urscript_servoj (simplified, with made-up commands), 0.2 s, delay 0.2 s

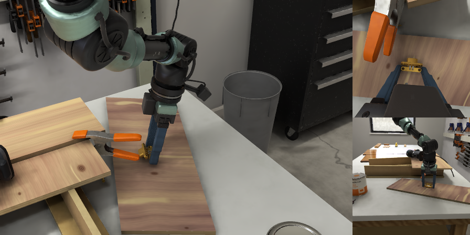R joints -60 29 49 46 -12 -76 -131, 348 274 706, -21 11 -97, 47 88 0, 50. Torso joints 715. Camera -71 -347 1295, 51 65 -56, 78 -62 -1
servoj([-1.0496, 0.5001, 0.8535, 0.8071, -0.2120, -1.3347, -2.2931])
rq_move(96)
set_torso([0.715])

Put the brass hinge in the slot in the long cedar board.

servoj([-1.1426, 0.4423, 0.8402, 0.8976, -0.2138, -1.3121, -2.2193])
rq_move(128)
